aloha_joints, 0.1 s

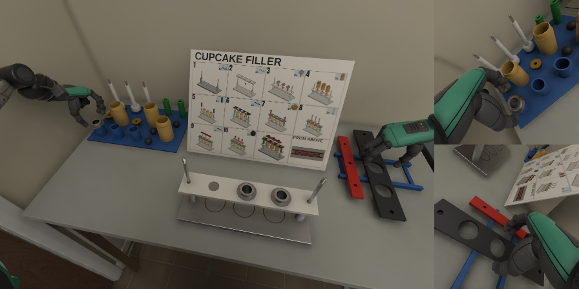R joints 77 48 -82 45 123 -81 -99, 549 -357 850, -1 0 -100, 2 100 0, 64, tips 15 7 125, 24 86 126, 6 86 125, -10 40 66, -22 39 59. L joints 32 58 -11 71 71 -62 -24, 555 513 883, 0 0 -100, -98 19 0, 52, tips 15 -14 124, 24 -80 125, 6 -80 125, -10 -40 66, -21 -39 60. Torso joints 268. Base. Head 11 43. Camera 124 16 1320, 65 14 -75, 19 -98 -2
[0.557, 1.009, -0.200, 1.242, 1.235, -1.078, -0.411, 0.54, 0.015, -0.014, 0.124, 0.024, -0.080, 0.125, 0.006, -0.080, 0.125, -0.010, -0.040, 0.066, -0.021, -0.039, 0.060, 1.343, 0.835, -1.438, 0.794, 2.149, -1.408, -1.727, 0.66, 0.015, 0.007, 0.125, 0.024, 0.086, 0.126, 0.006, 0.086, 0.125, -0.010, 0.040, 0.066, -0.022, 0.039, 0.059, 0.268, 0.000, 0.000, 0.000, 0.187, 0.747]

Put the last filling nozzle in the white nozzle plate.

[0.562, 1.005, -0.203, 1.240, 1.230, -1.076, -0.412, 0.53, 0.015, -0.013, 0.124, 0.024, -0.080, 0.125, 0.006, -0.080, 0.125, -0.010, -0.040, 0.066, -0.021, -0.039, 0.059, 1.343, 0.833, -1.438, 0.791, 2.149, -1.409, -1.728, 0.66, 0.016, 0.007, 0.125, 0.024, 0.086, 0.126, 0.006, 0.086, 0.126, -0.010, 0.040, 0.066, -0.022, 0.039, 0.059, 0.269, 0.000, 0.000, 0.000, 0.188, 0.746]
